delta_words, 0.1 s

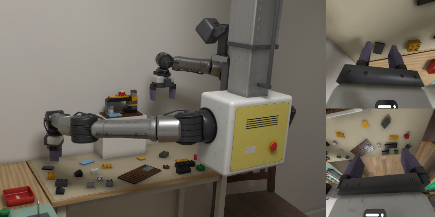R 18 424 1919, 0 100 0, 85 0 52, 94. L -441 674 1723, 1 100 0, 4 0 -100, 44. Base. Camera 734, 1 24 97, 100 -5 0

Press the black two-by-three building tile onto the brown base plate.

R right 0 L left 33 down 7 near 1 cw 5 tipleft 1 B500500500
